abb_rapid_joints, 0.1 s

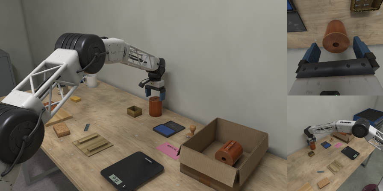R joints -21 45 13 55 0 68 14, 1088 411 122, 0 0 -100, -12 99 0, 94. Camera 141 -567 686, 61 70 -38, 75 -66 -2
MoveAbsJ [-21.1,44.7,12.8,55.0,-0.2,67.7,14.2], vmax, fine, tool0;
g_MoveTo 94.0;

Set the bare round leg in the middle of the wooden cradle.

MoveAbsJ [-21.0,45.9,13.2,54.5,-0.2,66.5,14.1], vmax, fine, tool0;
